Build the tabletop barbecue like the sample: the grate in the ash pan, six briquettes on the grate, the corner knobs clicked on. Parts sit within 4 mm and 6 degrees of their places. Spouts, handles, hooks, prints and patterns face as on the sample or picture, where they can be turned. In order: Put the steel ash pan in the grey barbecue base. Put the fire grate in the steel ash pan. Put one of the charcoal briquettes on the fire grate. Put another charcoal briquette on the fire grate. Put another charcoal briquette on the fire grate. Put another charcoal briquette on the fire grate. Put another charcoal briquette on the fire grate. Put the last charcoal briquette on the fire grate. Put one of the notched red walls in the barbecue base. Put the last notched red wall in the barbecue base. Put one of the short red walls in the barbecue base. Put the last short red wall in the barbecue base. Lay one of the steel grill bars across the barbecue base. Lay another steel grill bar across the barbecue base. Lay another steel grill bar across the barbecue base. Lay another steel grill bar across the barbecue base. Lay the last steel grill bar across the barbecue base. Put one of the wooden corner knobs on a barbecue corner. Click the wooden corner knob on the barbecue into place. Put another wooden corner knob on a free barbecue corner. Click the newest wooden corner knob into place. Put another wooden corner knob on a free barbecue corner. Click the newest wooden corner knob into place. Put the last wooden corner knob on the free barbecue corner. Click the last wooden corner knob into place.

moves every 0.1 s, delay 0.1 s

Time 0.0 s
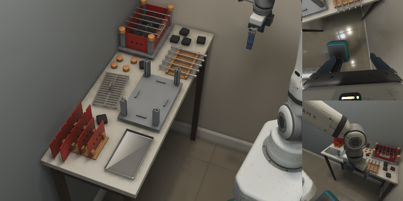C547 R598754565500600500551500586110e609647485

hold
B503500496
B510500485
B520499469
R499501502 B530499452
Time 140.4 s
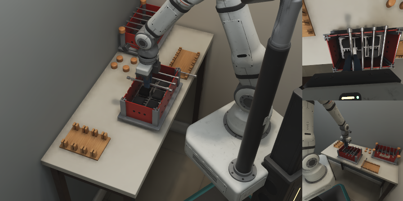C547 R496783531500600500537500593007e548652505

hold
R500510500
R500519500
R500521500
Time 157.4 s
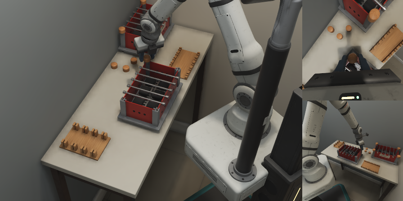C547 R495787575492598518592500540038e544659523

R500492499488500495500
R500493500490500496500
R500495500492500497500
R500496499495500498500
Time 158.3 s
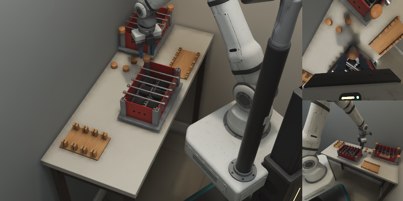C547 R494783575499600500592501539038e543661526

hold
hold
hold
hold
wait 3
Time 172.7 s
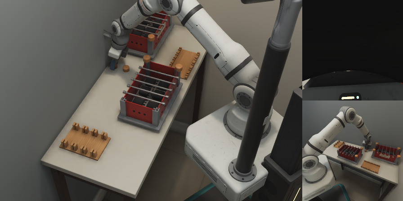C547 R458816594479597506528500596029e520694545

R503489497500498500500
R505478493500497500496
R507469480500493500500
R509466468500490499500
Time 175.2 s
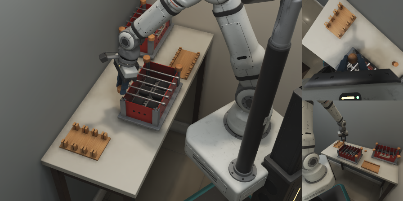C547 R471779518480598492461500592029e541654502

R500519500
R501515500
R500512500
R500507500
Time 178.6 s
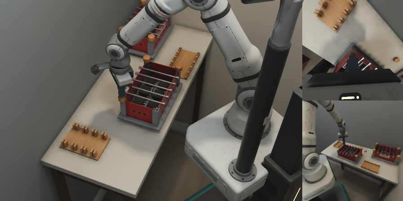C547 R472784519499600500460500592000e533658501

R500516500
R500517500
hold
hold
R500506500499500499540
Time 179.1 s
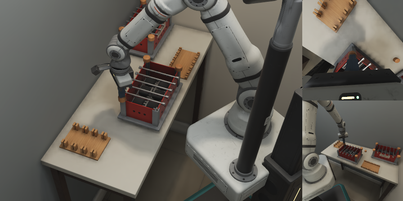C547 R472784519499600500460499592000e533658501

R500495502499500499540
R500485516500499500540
R501478533501498501540
R501486545500498500532
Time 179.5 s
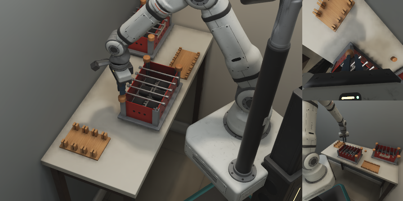C547 R472779526499600500459500591021e536657503

R499498550
R499507552500499500500
R500511552501498500500
R500513551501498500500
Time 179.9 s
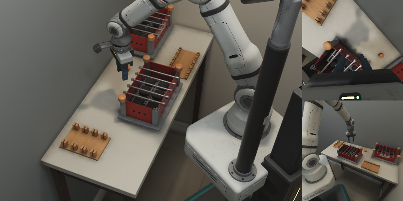C547 R472781548500600499457500590044e534661514

R499515550501498500500
R499518550500498500500
R500521549500498500500
R500524547501498500500
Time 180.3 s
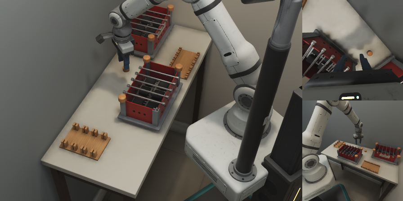C547 R472788569500600499454501589044e529670527

R500526544
R500531540501498501500
R500534534
R499530522500499500500
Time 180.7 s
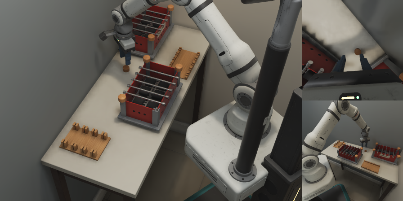C547 R472802587499600500452500588044e525682539

R499523510
R500512503501499500500
hold
hold
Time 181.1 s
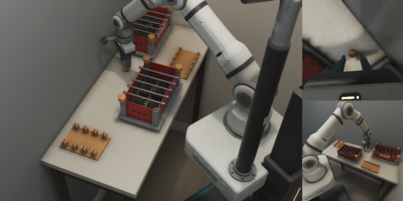C547 R472808590500600500451500587044e523687542

hold
hold
hold
R500509499
R500519499
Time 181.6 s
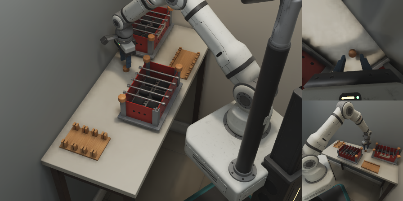C547 R472809589500600500451500587044e523687543

R500522500
R500519500
R500510500
hold
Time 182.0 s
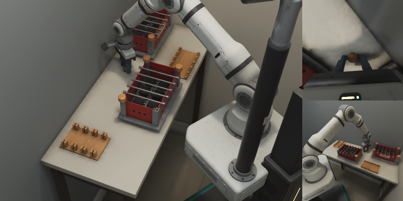C547 R472817589500600500451500587044e521692545

R500500500
hold
R500500500500500500482
hold
hold
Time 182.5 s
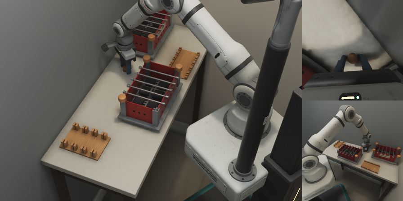C547 R471817589500600500451500587043e521692545

hold
hold
hold
R500498500500500500496
R500488500
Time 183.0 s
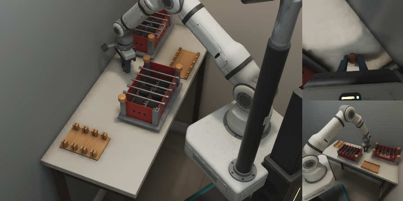C547 R471817589500600500451500587029e521692545

R501476499
R502463496500501500500
R503454492
R506453483500501500500
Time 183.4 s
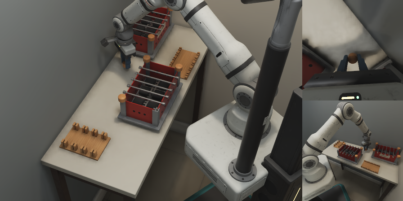C547 R472805588499600500452499587029e525683540

R511457474499502500500
R514464465
R516470460
R517476456500502499500
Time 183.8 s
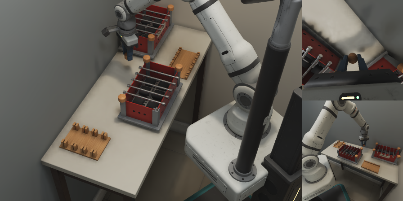C547 R477788576499600500453500588029e533668528

R518480455
R519485453
R519488452499501500500
R519490452499502500500
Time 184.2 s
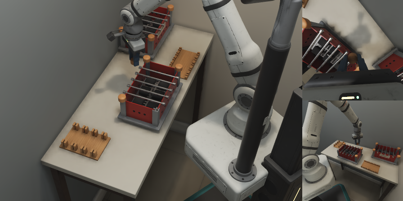C547 R484780557500600500455499589029e542657515

R519492451
R519494451500501500500
R519496451500502500500
R520497451
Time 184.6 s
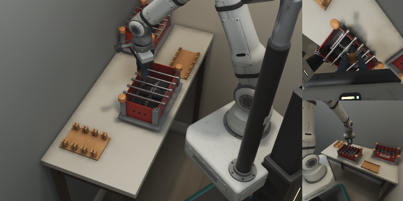C547 R492776535499600501457499590029e551650503

R520498451499501500500
R519500452499501500500
R518501455499502499500
R514501465
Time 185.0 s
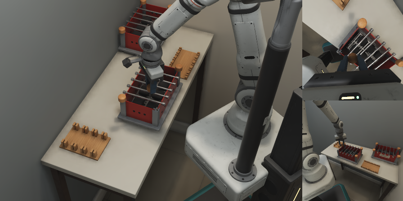C547 R501776515499600500459499591029e560646494

R509501476
R504501487
hold
R500500500
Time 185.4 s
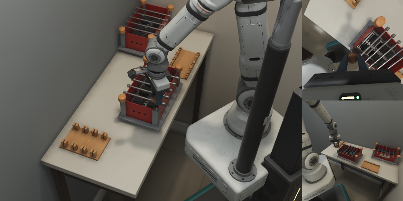C547 R504776505500600500460500592029e562646491

hold
R500502500
R500511500
R500521500
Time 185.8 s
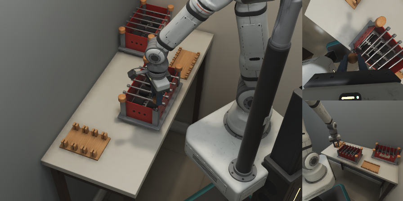C547 R504777505500600500460500592029e560646492

R500523500
R500519500
R500515500
R500512500
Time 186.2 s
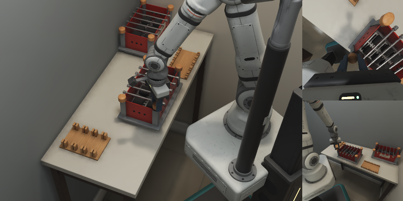C547 R504786506500600500460500592029e551649494

R500507500
hold
hold
hold
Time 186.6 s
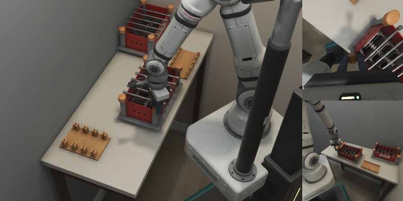C547 R504789506500600500460500592029e550649494

R500501500500500500510
R500501500500501500509
hold
hold
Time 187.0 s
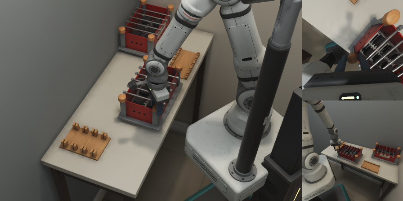C547 R504789506500600500461500592038e549649495

R500498500
R500493500
R500489500
R501487500
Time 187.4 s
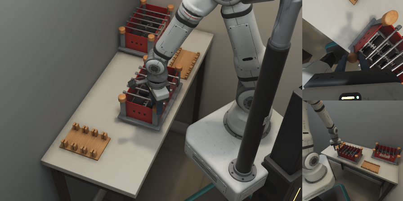C547 R504786506500600500461500592038e552648494

R500488500
R500493500
hold
hold
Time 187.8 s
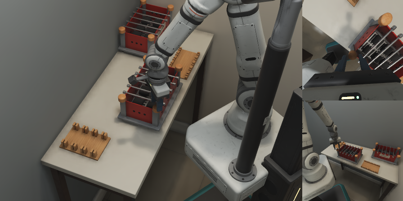C547 R504783506500600500461500592038e555647493

R500500500500500500462
hold
hold
hold
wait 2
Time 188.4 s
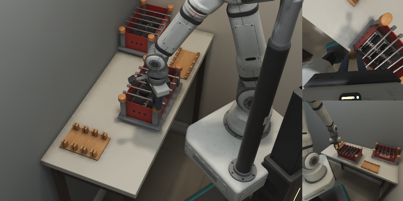C547 R504783506500600500461500592015e555647493

hold
hold
R500501500
R500505500
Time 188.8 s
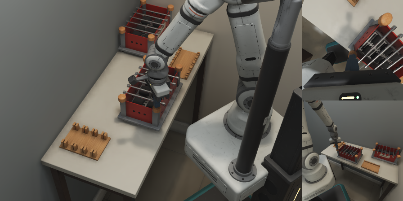C547 R504783506500600500461500592000e555647493

R500510500
R500512500
R500516500
R500517500
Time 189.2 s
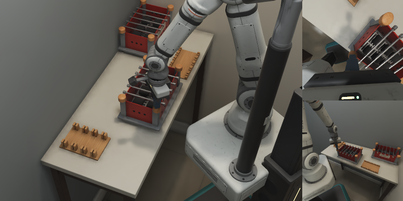C547 R504784505499600500461500592000e553648494

hold
hold
R500508500500500500540
R500496500500500500540
R500479500500500500540
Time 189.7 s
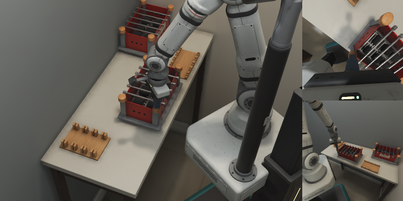C547 R504784505500600500461500592002e555648493

R500461500500500500540
R500452500500500500540
R500452500500500500540
R500453501500500500540
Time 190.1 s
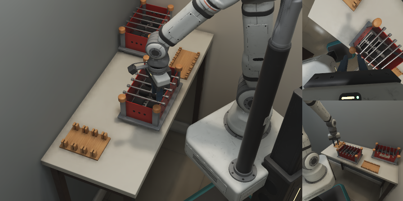C547 R504766505499600500461500592038e571644489

R500457500500500500540
R500466500500500500533
R499477500
R500489500
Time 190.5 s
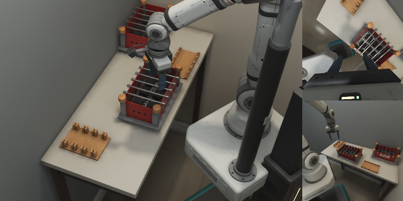C547 R504750506499600500461499592074e582643486

R500497500
hold
hold
hold
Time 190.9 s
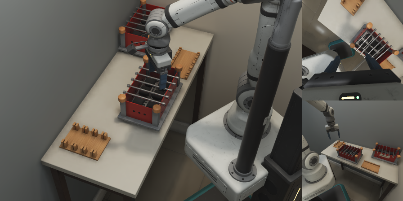C547 R504750506499600500461500592080e582643486

hold
hold
hold
hold
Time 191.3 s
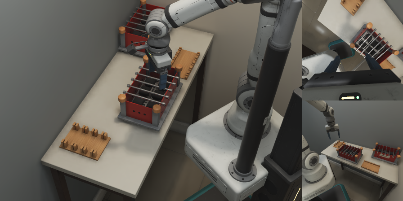C547 R504750506499600500461500592080e582643486

hold
hold
hold
hold
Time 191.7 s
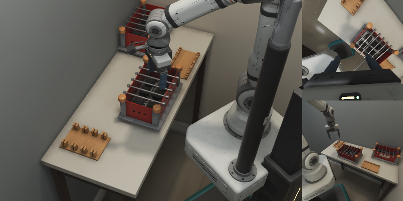C547 R504750506499600500461500592080e582643486

done
